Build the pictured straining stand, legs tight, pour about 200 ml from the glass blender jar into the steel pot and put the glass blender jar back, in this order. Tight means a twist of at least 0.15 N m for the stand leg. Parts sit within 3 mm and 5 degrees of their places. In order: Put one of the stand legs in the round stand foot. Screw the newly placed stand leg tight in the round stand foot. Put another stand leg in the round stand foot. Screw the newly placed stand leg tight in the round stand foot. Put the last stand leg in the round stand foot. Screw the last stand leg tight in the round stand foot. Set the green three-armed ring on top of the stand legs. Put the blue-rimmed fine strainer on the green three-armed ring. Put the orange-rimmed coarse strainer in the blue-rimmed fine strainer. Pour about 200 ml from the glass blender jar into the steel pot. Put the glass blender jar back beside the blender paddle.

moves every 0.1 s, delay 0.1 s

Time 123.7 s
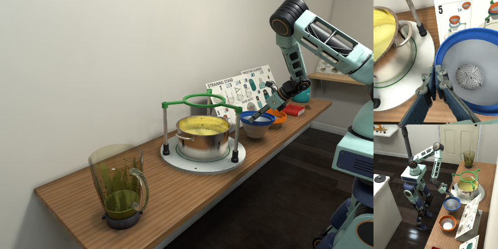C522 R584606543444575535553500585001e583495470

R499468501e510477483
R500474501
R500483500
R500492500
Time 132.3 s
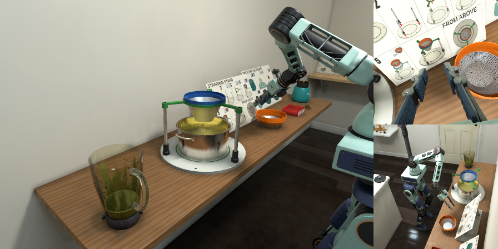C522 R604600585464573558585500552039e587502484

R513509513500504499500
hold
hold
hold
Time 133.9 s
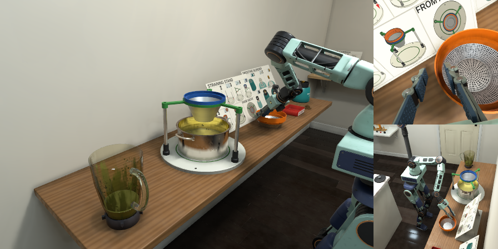C522 R610621594468573561588500547039e589520495

hold
hold
hold
hold
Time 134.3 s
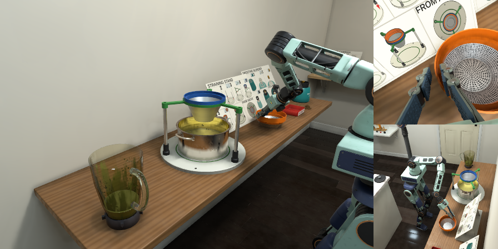C522 R610621594467573561588500547015e589520495

hold
hold
hold
hold
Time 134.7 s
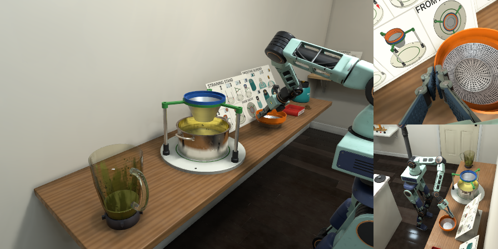C522 R610621594467573560588501547002e589520495

hold
R500492500
R500484501
R500475500500500499500e499483492
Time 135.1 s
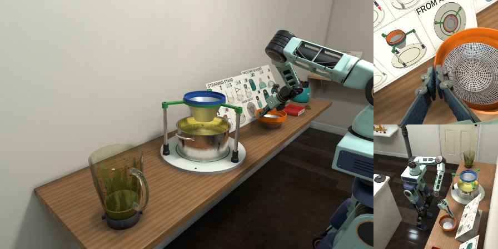C522 R610619594467573561588501547002e589519495

R500469500e499480490
R500466500e501477490
R500468500e502478490
R500475501
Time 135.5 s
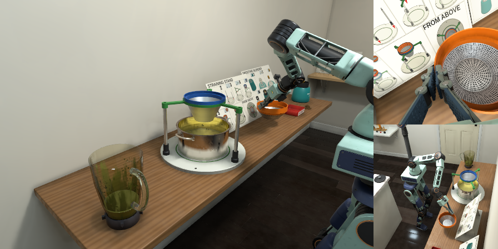C522 R610606594468573560588500547002e589510491

R500484500
R500492500
hold
hold
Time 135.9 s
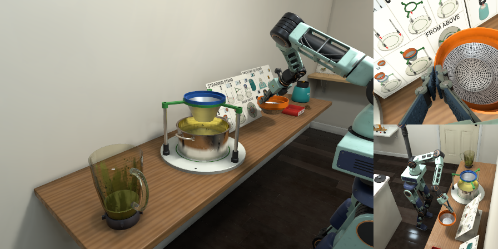C522 R610600594468573560588500547002e590505489

hold
R492494493501498500500
R484486484501496499500
R476479475500494499500e492481476
R471476470500492500500e493478472
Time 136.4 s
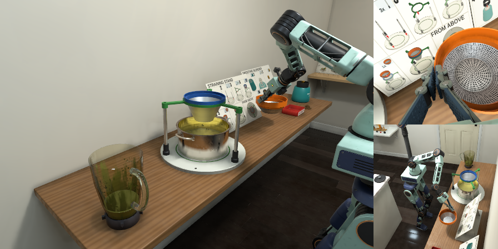C522 R606597591466572560587500549002e589502486

R468474469500491500500e495476469
R467473467500490500500e498475467
R467473467500490500500e500475467
R467473467500490500500e502475466
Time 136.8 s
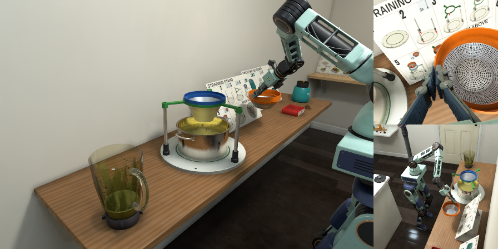C522 R593586578459572555580500560002e587491472

R467473467500491500500e504476466
R467473466500491500500e507477466
R467473467500490500500e509479467
R467473467500490500500e511480468
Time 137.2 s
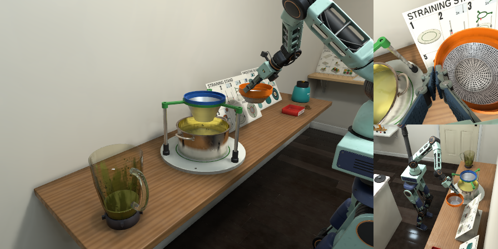C522 R578575563452572549571500570002e588481456

R467472467500490500500e512481468
R468473467500491500500e513483469
R467473467500491500500e515485471
R466473466500490500500e515486472
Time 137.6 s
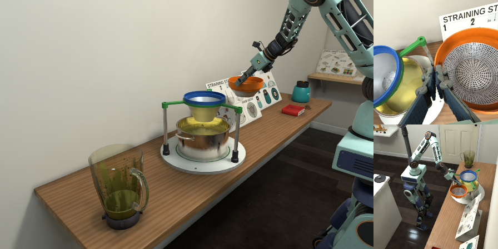C522 R564563549445573542561500579002e593472442

R467473466500490500500e514488475
R467473466500491501500e514490476
R467475466501491501500e513493478
R466480465501490500500e510495481
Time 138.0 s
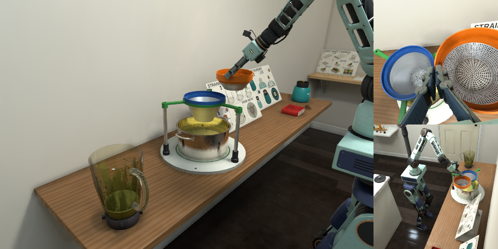C522 R549551534440573534549500587002e599467430

R465488464500490500500e505498484
R463497462500489501500e501501487
R463505462500489501500e498503489
R465510463500490500500e495505491
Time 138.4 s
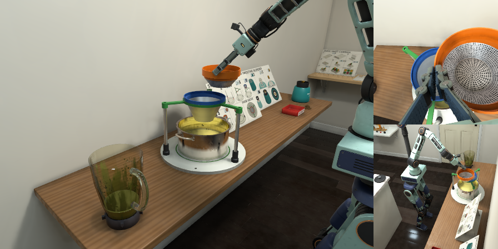C522 R534546519435572525535500594002e602466422

R469519467500491500500e491507494
R475527474500493501500e488509497
R486529485500496501500e487509500
R496525494e489508502
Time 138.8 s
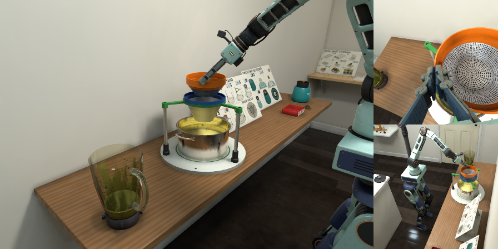C522 R520554505432572516523500597002e598469419

R500514499
hold
R501500500
hold
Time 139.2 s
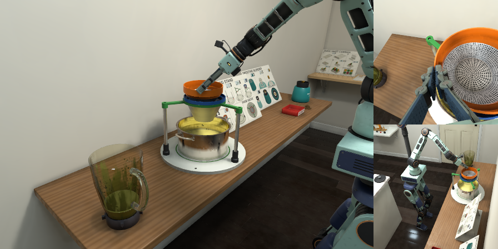C522 R518561503432572515521500598002e594472420

R501501500
R502506500
R504512500
R503514500
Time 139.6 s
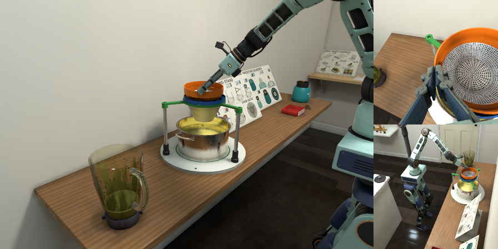C522 R519562503432572515521500598002e594472420

R502512500
R501510500500500500500
R500509499
R499505500
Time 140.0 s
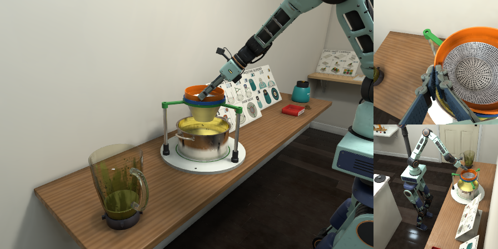C522 R520568503432572514521501598002e592473421

R500503500
hold
hold
R500503500500500500533
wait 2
